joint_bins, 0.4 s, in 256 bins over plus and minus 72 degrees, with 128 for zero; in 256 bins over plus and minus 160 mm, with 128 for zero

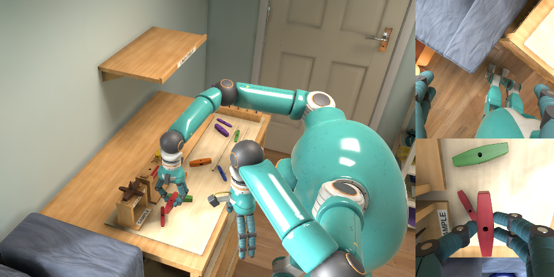R joints 110 29 -86 74 -80 79 78, 522 29 99, 1 3 -100, -98 18 0, 17, tips 0 -17 145, 12 18 146, -12 18 146. L joints 116 104 -66 131 -56 101 -13, 301 300 292, 0 0 -100, 34 -94 0, 126, tips 0 75 145, 12 -74 147, -12 -74 147. Torso joints 450. Base. Camera 334 991 1063, 6 -81 -59, -99 -11 4

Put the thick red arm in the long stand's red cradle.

131 142 133 116 134 138 108 4 128 128 128 128 128 128 128 128 128 128 128 128 128 128 128 128 255 128 128 128 128 128 128 128 128 128 128 128 128 128
